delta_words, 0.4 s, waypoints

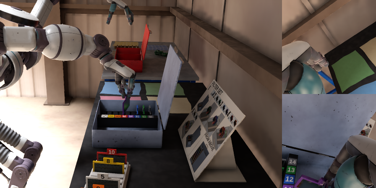R -53 491 1358, 7 100 -1, 92 -7 -38, 0, tips 21 48 153, 25 68 156, 9 56 79. L -129 254 2051, 0 100 0, -100 0 -3, 119, tips 21 13 152, 30 -130 154, 6 -130 154. Base. Camera 1535, 1 34 94, 100 -3 0

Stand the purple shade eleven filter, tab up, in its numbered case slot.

R right 17 down 20 away 134 ccw 15 open 1t505517494i503480492m500500500 L right 0 tipaway 0 B500500500
